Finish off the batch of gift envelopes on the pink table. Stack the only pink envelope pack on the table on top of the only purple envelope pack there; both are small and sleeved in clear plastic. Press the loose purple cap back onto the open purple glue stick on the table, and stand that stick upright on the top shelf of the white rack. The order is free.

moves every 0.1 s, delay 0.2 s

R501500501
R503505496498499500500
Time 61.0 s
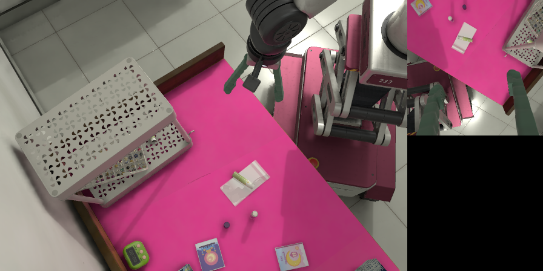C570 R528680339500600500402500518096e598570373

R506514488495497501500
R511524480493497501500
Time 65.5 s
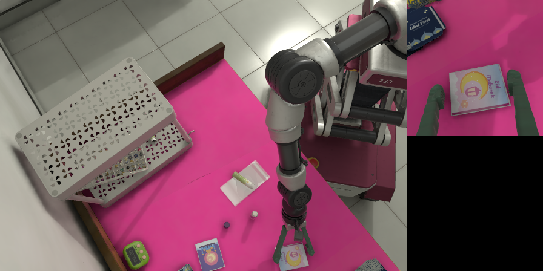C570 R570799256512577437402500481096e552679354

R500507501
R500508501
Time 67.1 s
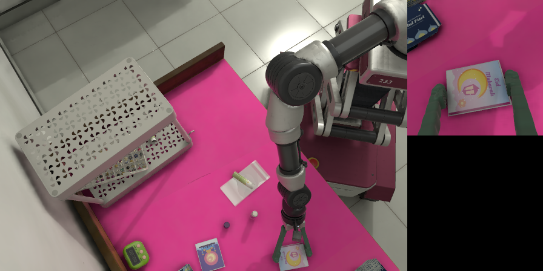C570 R569801256509577436401500487090e552682355

R471490501500518500500
R468494501500518500500
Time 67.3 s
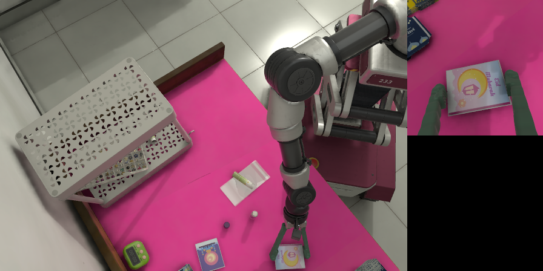C570 R565796256500577436400500500090e551678355

R468497501500517500500
R469499501500517501500
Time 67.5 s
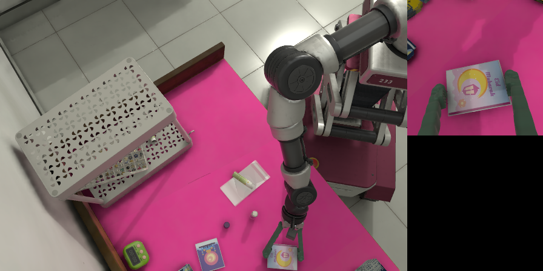C570 R559794256492577436401500513090e551676355

R468499501500518501500e509507486
R468499501500518501500e510509484
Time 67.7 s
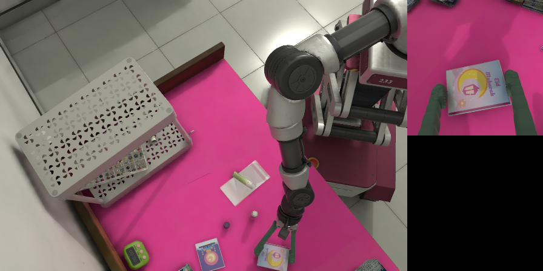C570 R552794256484577438403500526090e551675355

R468499502500518501500
R468499501499518501500
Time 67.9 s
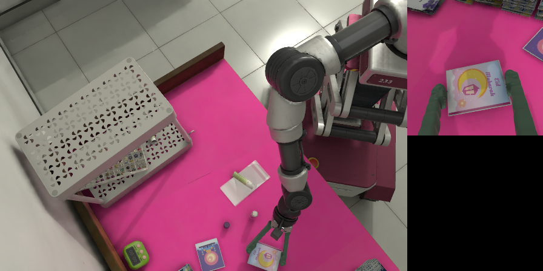C570 R545794256476577441408500538090e551676354

R469499501500518500500
R469499502500518500500
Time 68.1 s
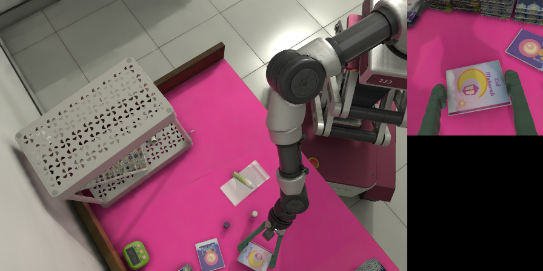C570 R538794256468577445414500550090e552676352

R468498502500517501500e516510478
R469498502500517501500e517514478
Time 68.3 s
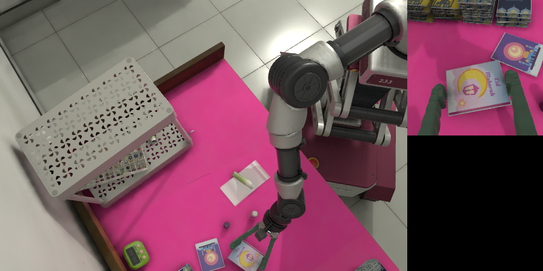C570 R531794256461577449421500561090e554677350

R469498502500518501500e519516478
R471499502500518500500
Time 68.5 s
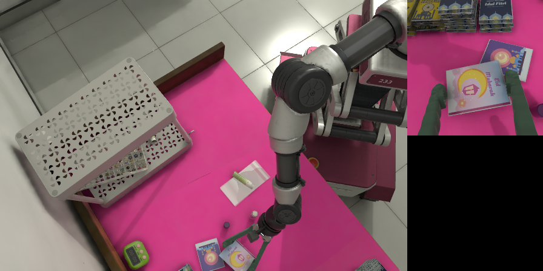C570 R524794256454577455430500571090e555677347

R472499503500518500500
R476499503500517501500
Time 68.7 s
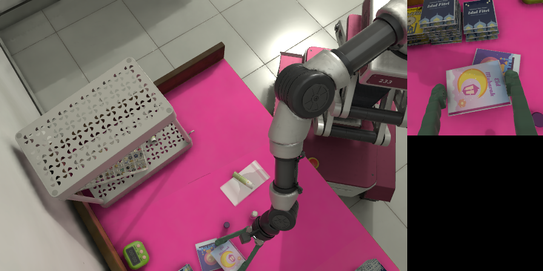C570 R517794256449577461440500580090e557679344

R482500502500517501500
R489501502500516501500
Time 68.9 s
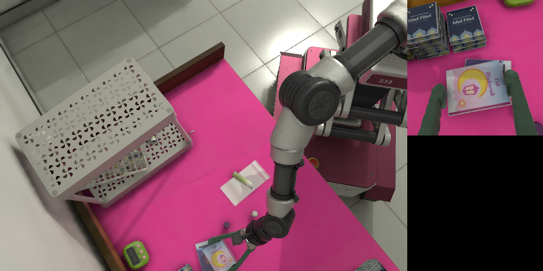C570 R510794256445577469451500587090e560681341

R496500503500511501500
hold
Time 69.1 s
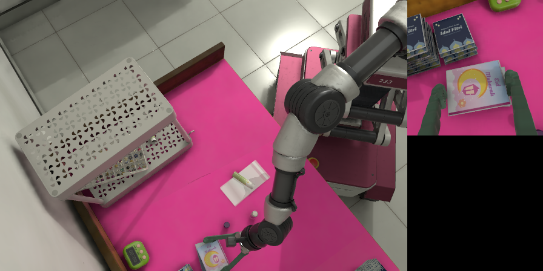C570 R506795256441577476463500593090e564684337

hold
hold
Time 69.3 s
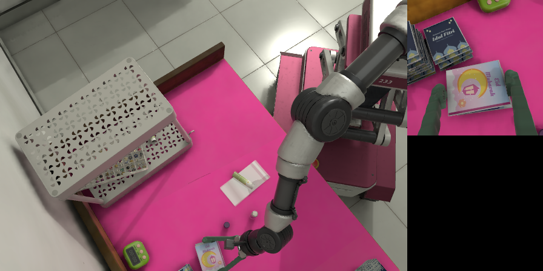C570 R504795257439577482471500596090e568687334

R503505505500500500500
R503512507500501500500
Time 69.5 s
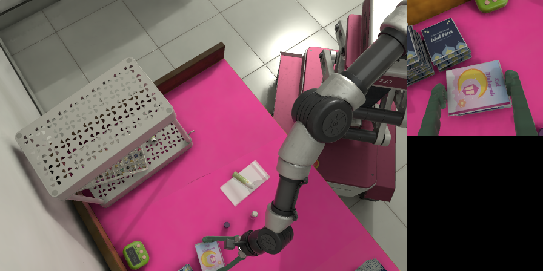C570 R504795257438577482472500596090e568687334

R503511506499502500500
R504505504499502500510
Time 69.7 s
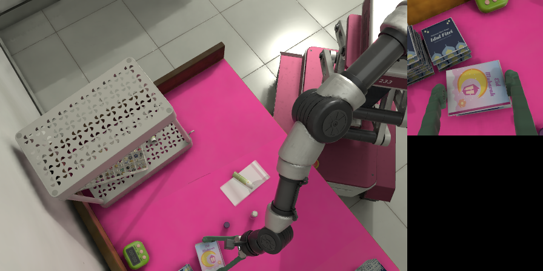C570 R504796257438577482472499596090e568688334

R503500504500501500500
hold
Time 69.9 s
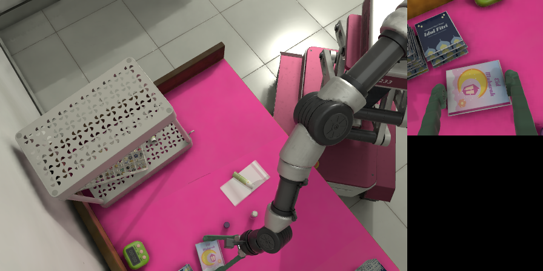C570 R504800258438577483474500596090e570691334

hold
R503497503
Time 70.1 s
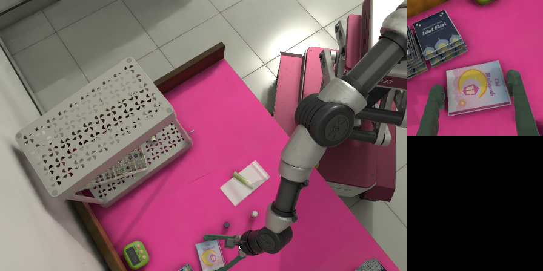C570 R505801258438577484474500597096e571692333

hold
hold
R503489503
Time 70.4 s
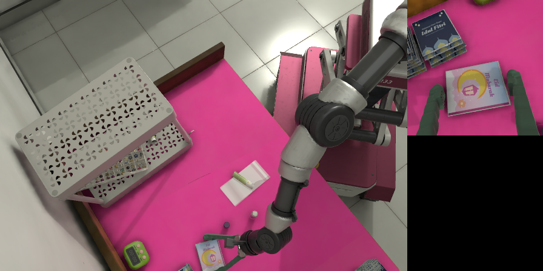C570 R504801258438577484474500597096e571692333

R503482505500499500500
R505477510501494497500
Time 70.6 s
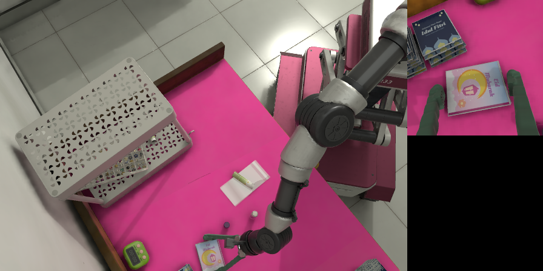C570 R505801258438577484474500597096e571692333

R510478516502489493460
R514482523503486492460e474476525
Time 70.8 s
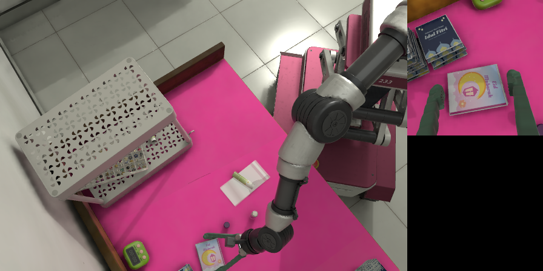C570 R505796259439577483473500596096e568688334

R517489528504485492460e478482526
R519496529504486492465e484488522
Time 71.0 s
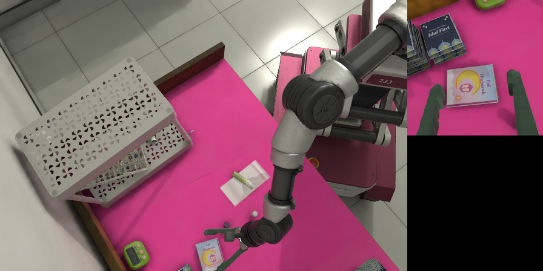C570 R507792262445580478464500593090e561680339

R519499531505486492500
R519502529505485491500
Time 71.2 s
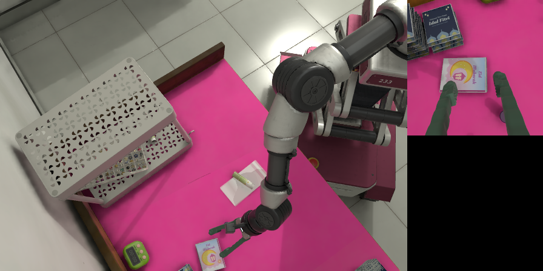C570 R512790269453584474452500587045e553671350

R517503526505485492500
R513505521506486493500
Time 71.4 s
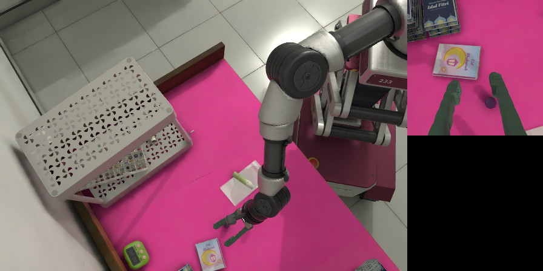C570 R515790274459587473445500583045e551669353

R509506514506487493500e503503495
R505502506504491495500
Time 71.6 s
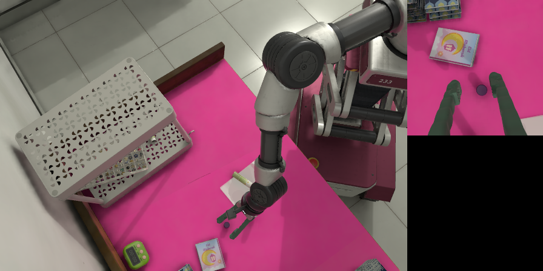C570 R518791279467590472436500576045e548666357

R503500504
hold
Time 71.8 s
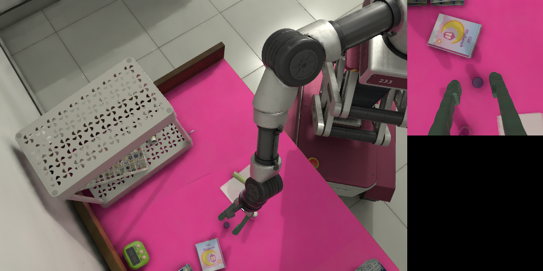C570 R519792280473592473429500570045e548664358

hold
R499511501
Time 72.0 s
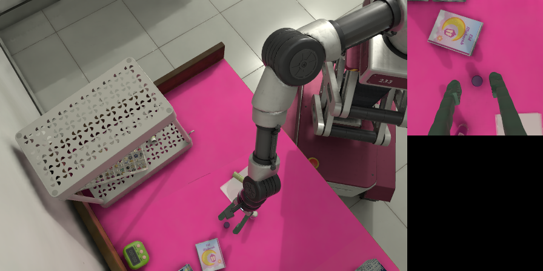C570 R520792280474593473428500569045e548664358

R497522500
R498521500
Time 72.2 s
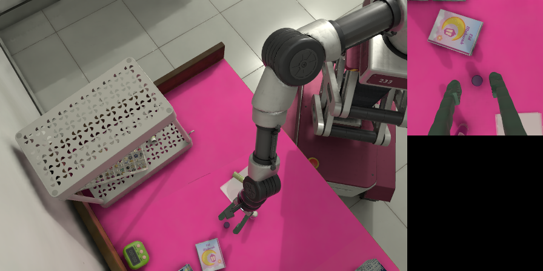C570 R519793280474593473428500569045e548664358

R500511501
R501504502
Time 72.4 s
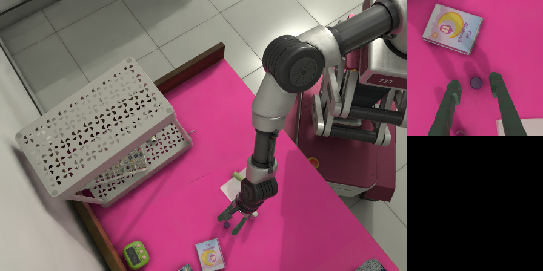C570 R519799280475593473428500569045e549668356

hold
hold
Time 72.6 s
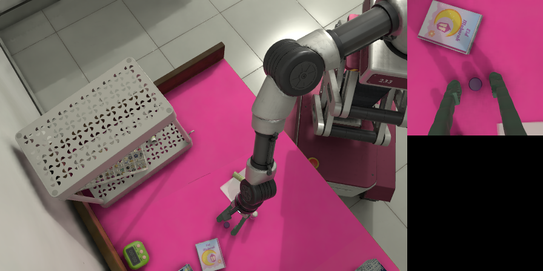C570 R519801280475593473428500569045e550671356

R501498501500500501460
R501499501500500500460
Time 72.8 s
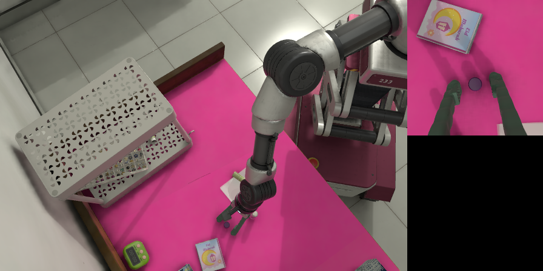C570 R518801280474593473428500569045e550672356

R502499502500500500463
hold
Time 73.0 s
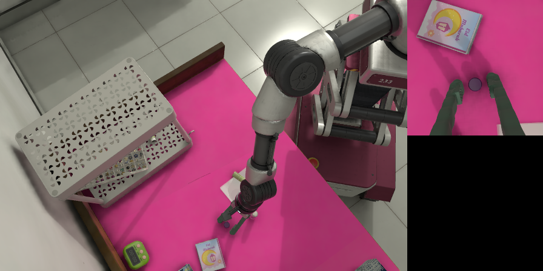C570 R518801280474593473428500569026e550671355

hold
hold
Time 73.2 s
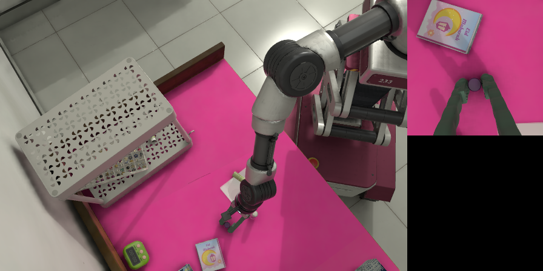C570 R518801280474593473428500569019e550672355

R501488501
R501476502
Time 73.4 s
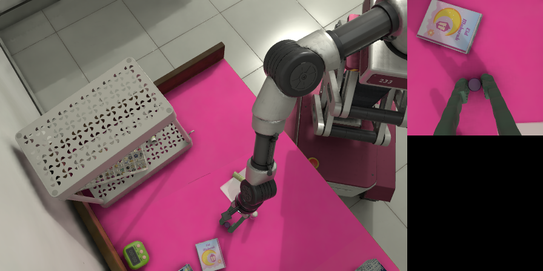C570 R518801280474593473428500569019e550671355

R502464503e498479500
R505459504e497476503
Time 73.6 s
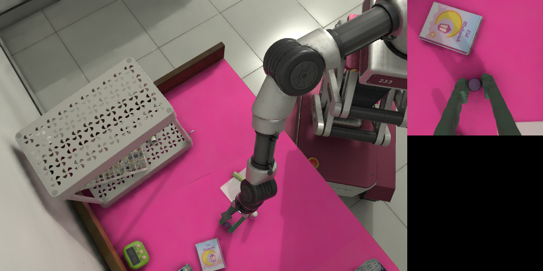C570 R518798280474593473428500569019e550670355

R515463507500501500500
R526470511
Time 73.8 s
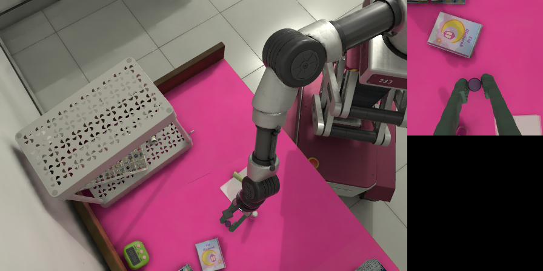C570 R519790280474593473428500569020e548663357

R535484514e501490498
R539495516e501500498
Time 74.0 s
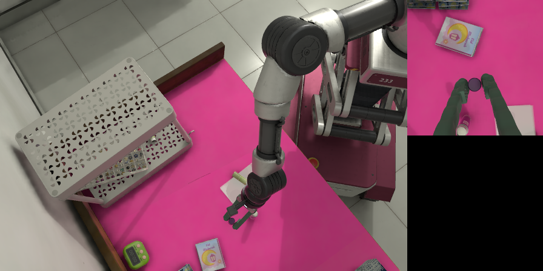C570 R523782282474593473428500570020e547656359

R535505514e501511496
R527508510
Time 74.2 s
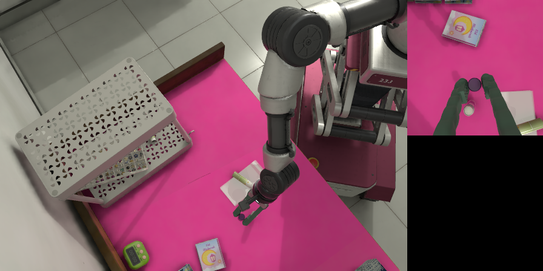C570 R530779284473593473428500570020e546651362

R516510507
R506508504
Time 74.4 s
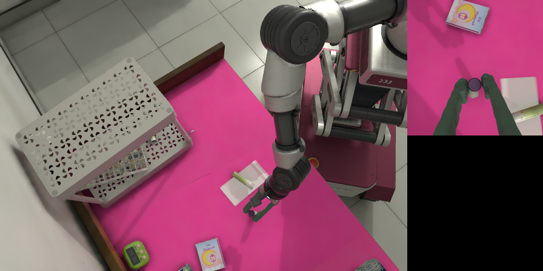C570 R538781287474593473428500570020e546652363

hold
hold
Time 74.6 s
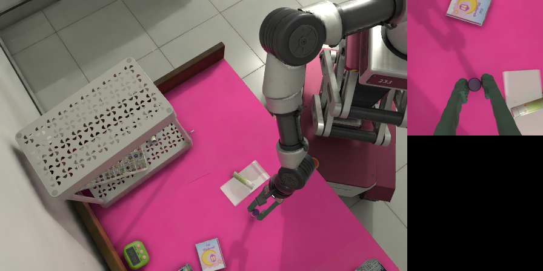C570 R540783288474593473428500570019e546654364

hold
R501500501
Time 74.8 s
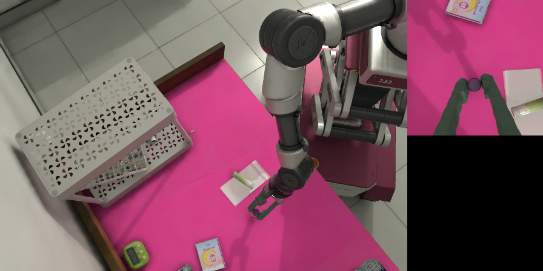C570 R540784288474593473428500570019e546655363

R501501500
R500501500
R500501500
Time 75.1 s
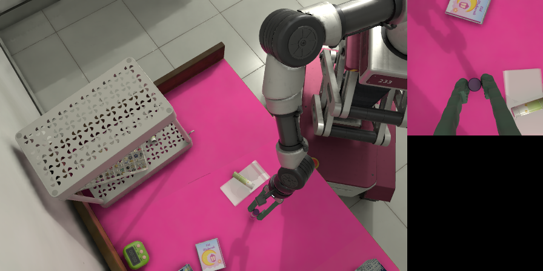C570 R540784288474593473428500570019e546655363

R501502501
R501502501
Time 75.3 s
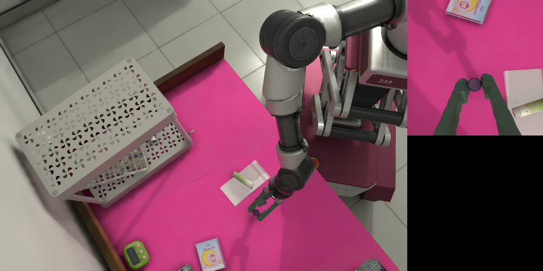C570 R540784287474593473428500570019e546655363

R500502502
R500503502
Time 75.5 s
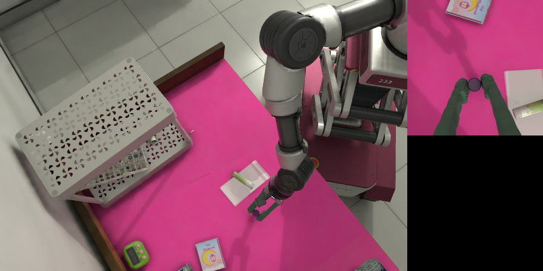C570 R540785287474593473428500570019e546655363

R501499501
hold
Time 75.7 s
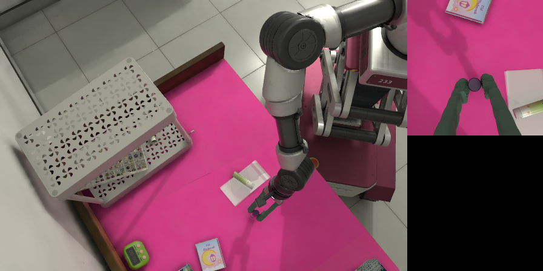C570 R540785287474593473428500570019e546656363

R500499501
hold
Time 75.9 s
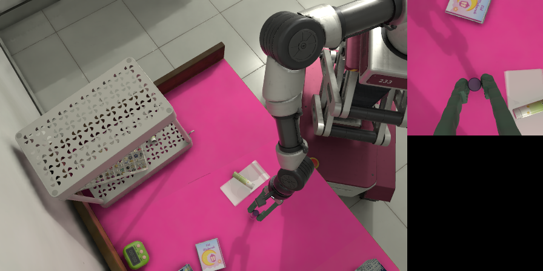C570 R540785287474593473428500570019e546656362

hold
hold
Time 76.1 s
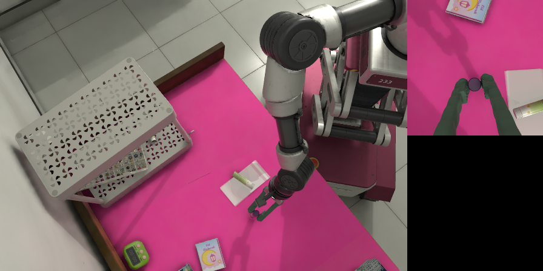C570 R540785287474593473428500570019e546655362

hold
R500498502
hold
R501500502
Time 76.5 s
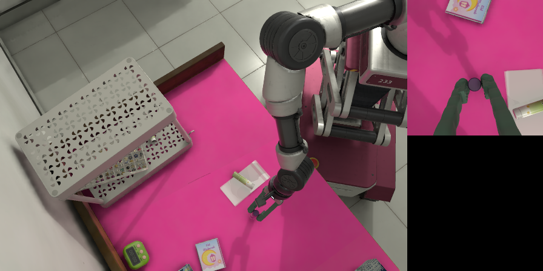C570 R540785287474593473428500570019e546655362

R501502501
R501503501
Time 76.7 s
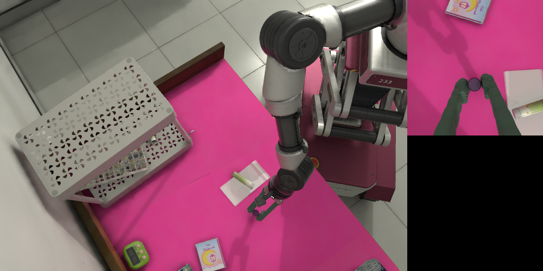C570 R540784287474593473428500570019e546655363

R501499501
hold
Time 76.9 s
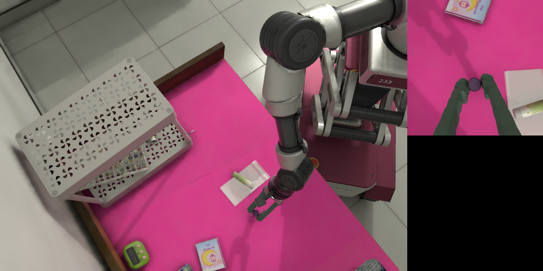C570 R540785287474593473428500570019e546655362

hold
hold
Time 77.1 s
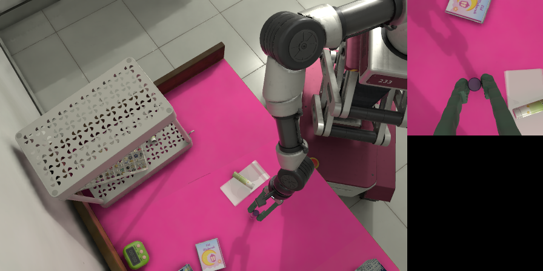C570 R540785287474593473428500570019e546655362

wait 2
R500499502
R500498502
R500497502
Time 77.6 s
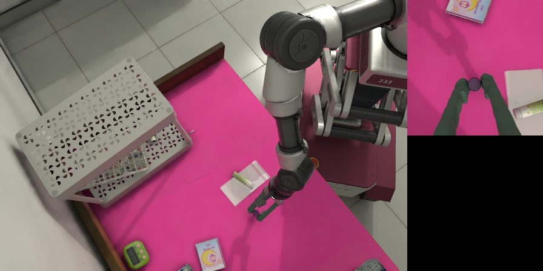C570 R540785287474593473428500570019e546655362

R501499502
R501502502
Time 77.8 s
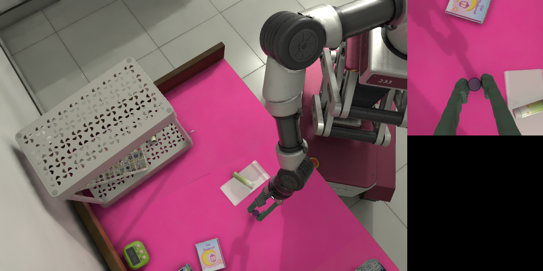C570 R540785287474593473428500570019e546655362

R501504501
R501504501
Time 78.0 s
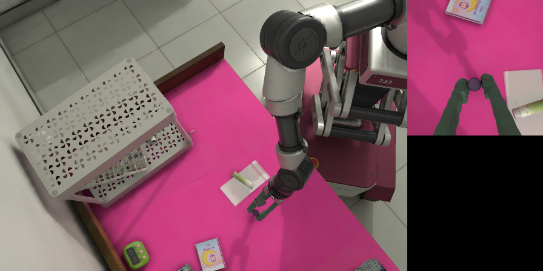C570 R540785287474593473428500570019e546655362

R501499502
R500498502
